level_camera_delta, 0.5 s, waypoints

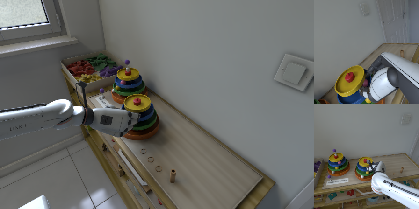R -105 534 626, 33 56 76, 92 0 -39, 18, tips 21 38 176, 21 94 178, 9 61 104, -14 57 93, -30 55 84. Base. Camera 663, 1 61 79, 100 -2 0

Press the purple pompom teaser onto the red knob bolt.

R500500500500500500489t500507500i501489500m500500501r500500500l500500500 B501500500
